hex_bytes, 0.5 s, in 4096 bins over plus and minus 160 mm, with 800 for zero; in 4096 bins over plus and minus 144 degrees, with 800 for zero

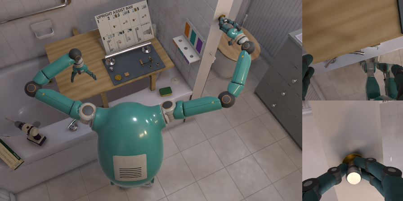R 440 1010 1172, -42 1 91, -90 -12 -41, 12, tips 0 -15 145, 12 10 146, -12 17 147. L -415 1355 998, 0 100 0, 100 0 7, 126, tips 0 75 145, 12 -74 147, -12 -74 147. Base. Camera 2329, 2 85 53, 100 -2 0

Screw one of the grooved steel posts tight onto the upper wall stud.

80681480A7FC7F9B75FFF80080080080080D8048007F67F3800800800800800800000800800800800800800800800800800800800
